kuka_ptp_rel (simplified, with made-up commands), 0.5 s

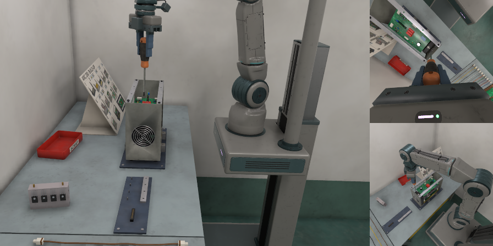R joints -24 4 -9 92 1 84 148, 465 111 428, 0 0 -100, -72 69 0, 31. Torso joints 505. Base. Camera 388 1250 639, -6 -92 -38, -100 4 6

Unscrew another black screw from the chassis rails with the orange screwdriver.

PTP_REL {A1 -1.64, A2 -6.73, A3 1.62, A4 8.80, A5 -1.14, A6 -2.08, A7 17.97}
GRIP(21.7)
